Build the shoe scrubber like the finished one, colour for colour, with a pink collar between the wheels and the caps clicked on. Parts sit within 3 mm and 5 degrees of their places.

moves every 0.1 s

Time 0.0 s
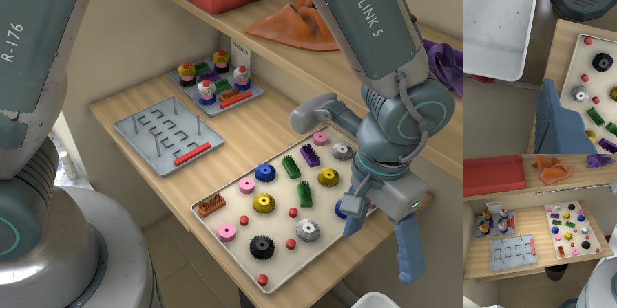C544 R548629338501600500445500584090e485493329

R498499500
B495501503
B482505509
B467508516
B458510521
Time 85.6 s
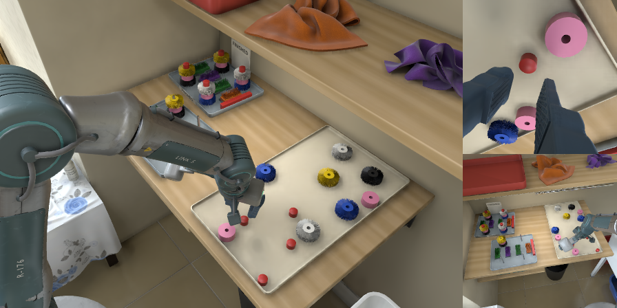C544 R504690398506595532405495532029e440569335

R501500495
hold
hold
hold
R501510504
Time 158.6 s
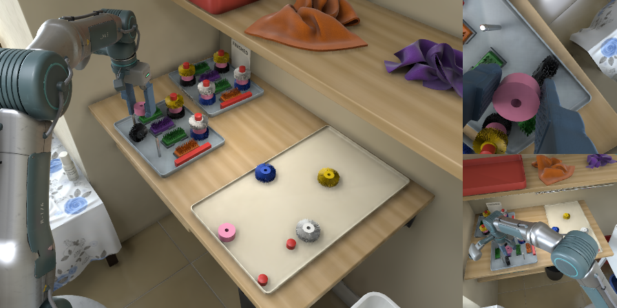C544 R432672471498600501406498534040e422584377

R545515458500498501500
R545516458500497500500
R545517458500497500500
R545517458500497500500
R546516458500497501500
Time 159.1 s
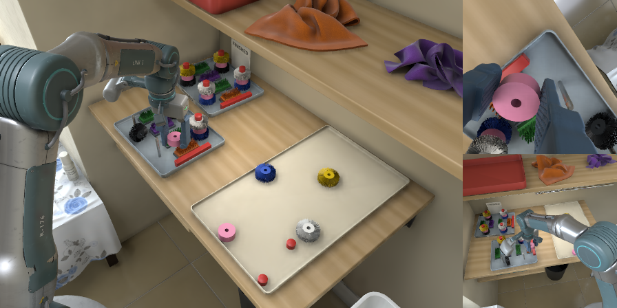C544 R459682447496600502404496528040e431578364

R546516458500497501500
R545516458500498500500
R545516458499498500500
R545516458499497500500
R545517459
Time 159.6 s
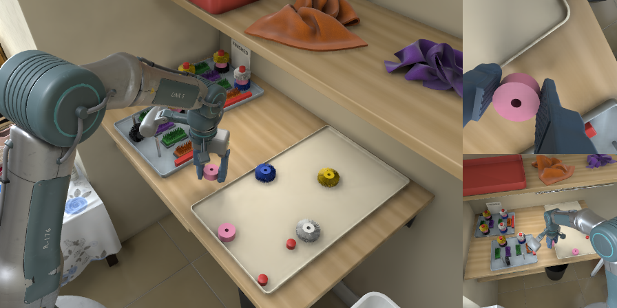C544 R484692424494600502403493523040e442577357

R540515464500498500500
R532512470
R522507479
R514503487
R506501494
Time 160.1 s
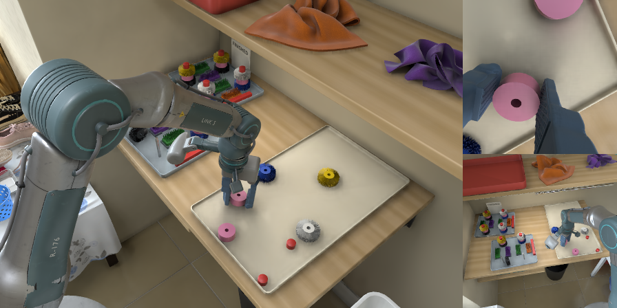C544 R499698410494600502402493521040e449578353

hold
hold
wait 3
R499499500
hold
hold
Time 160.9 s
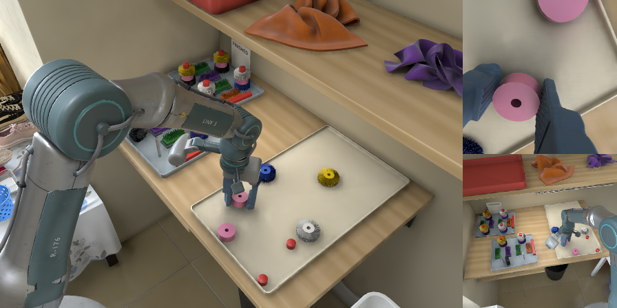C544 R500698410494600502402494521040e450578353

hold
R500504500
R499508500
R499508499
R500504499
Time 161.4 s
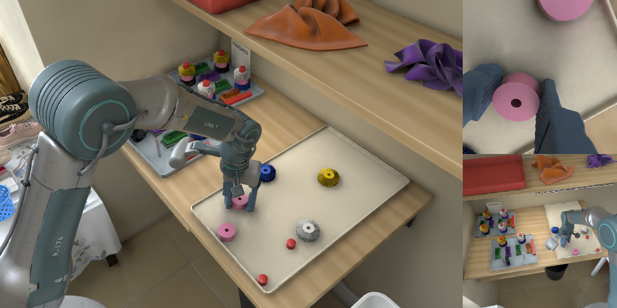C544 R499701410494600502402494521040e451579354

R500501499
hold
hold
R499499499500499500510
hold
hold
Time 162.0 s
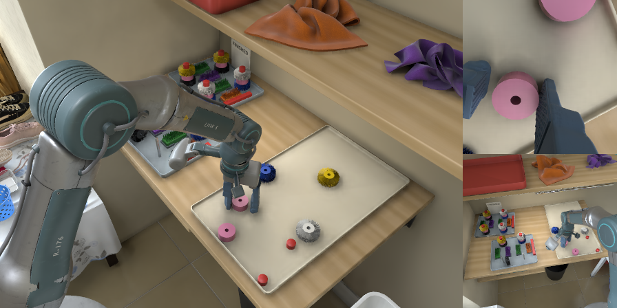C544 R500702410494600502402494520050e451579355

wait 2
R498499500
R497494500
R497486500
R490477506
R476471517
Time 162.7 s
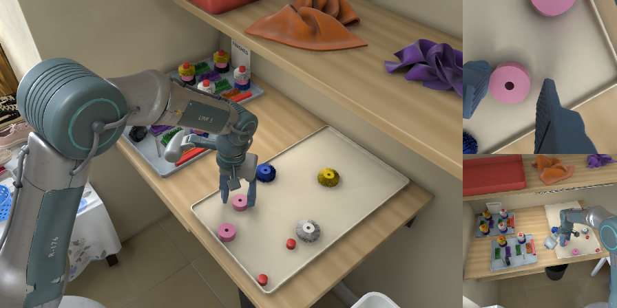C544 R496695412494600502402493520050e448577353

R464472526497494501500
R456479531493486502500
R453486534489480502511
R452489534487475501500
R452490533485473500500
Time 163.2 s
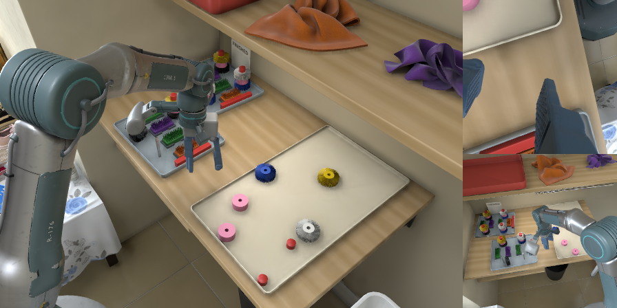C544 R472686430495598482401493489061e439579363

R452490532485472499500
R453490533485471497500
R455490533485471495500
R455490534486472494500
R455490534487474493500
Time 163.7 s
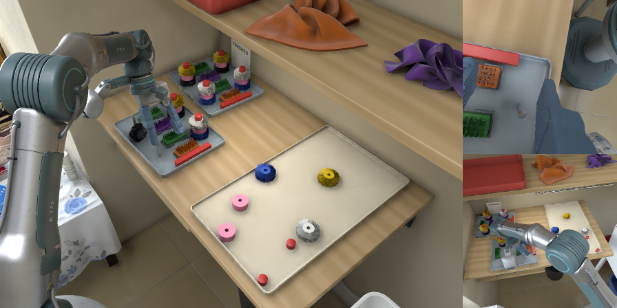C544 R450681447516590460416491446061e425591385

R455491535490477493500
R456493535492480493500
R460498532495486495500
R465506527498494497500
R476511518
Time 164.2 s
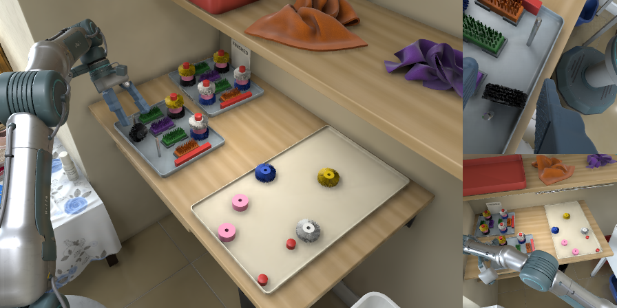C544 R426680467538582457435490424061e408609400

R488512509
R497508502
hold
R500500499
hold
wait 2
